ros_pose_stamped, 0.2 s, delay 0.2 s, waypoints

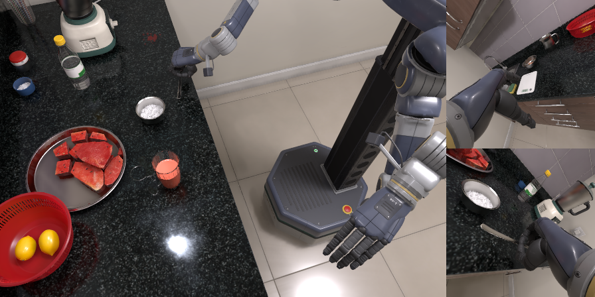R 593 -258 60, 16 -19 -97, 90 -37 22, 0, tips 17 39 106, 19 50 107, 6 43 70, -10 41 62, -21 40 57. L 398 481 266, 32 12 -94, -85 -40 -34, 96, tips 15 12 123, 21 -106 124, 4 -106 125, -13 -107 122, -28 -104 102. Camera 693 612 954, -15 -51 -85, -96 29 -1
right_pose: {position: {x: 0.5933, y: -0.2583, z: 0.0600}, orientation: {x: 0.829, y: 0.546, z: 0.014, w: 0.121}}
right_gripper: {position: 0.0000}
right_thumb: {thumb_x: 0.0169, thumb_y: 0.0393, thumb_z: 0.1061}
right_index: {index_x: 0.0194, index_y: 0.0501, index_z: 0.1071}
right_middle: {middle_x: 0.0064, middle_y: 0.0434, middle_z: 0.0702}
right_ring: {ring_x: -0.0097, ring_y: 0.0411, ring_z: 0.0624}
right_little: {little_x: -0.0209, little_y: 0.0399, little_z: 0.0565}
left_pose: {position: {x: 0.3983, y: 0.4808, z: 0.2658}, orientation: {x: -0.830, y: 0.529, z: -0.107, w: 0.139}}
left_gripper: {position: 0.0960}
left_thumb: {thumb_x: 0.0150, thumb_y: 0.0120, thumb_z: 0.1231}
left_index: {index_x: 0.0211, index_y: -0.1057, index_z: 0.1242}
left_middle: {middle_x: 0.0040, middle_y: -0.1062, middle_z: 0.1253}
left_ring: {ring_x: -0.0126, ring_y: -0.1069, ring_z: 0.1215}
left_little: {little_x: -0.0281, little_y: -0.1044, little_z: 0.1022}

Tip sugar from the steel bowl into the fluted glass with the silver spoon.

right_pose: {position: {x: 0.5932, y: -0.2584, z: 0.0629}, orientation: {x: 0.829, y: 0.545, z: 0.014, w: 0.121}}
right_gripper: {position: 0.0010}
right_thumb: {thumb_x: 0.0179, thumb_y: 0.0443, thumb_z: 0.1036}
right_index: {index_x: 0.0204, index_y: 0.0456, index_z: 0.1046}
right_middle: {middle_x: 0.0064, middle_y: 0.0434, middle_z: 0.0703}
right_ring: {ring_x: -0.0097, ring_y: 0.0411, ring_z: 0.0621}
right_little: {little_x: -0.0211, little_y: 0.0396, little_z: 0.0562}
left_pose: {position: {x: 0.3994, y: 0.4808, z: 0.2653}, orientation: {x: -0.827, y: 0.534, z: -0.108, w: 0.140}}
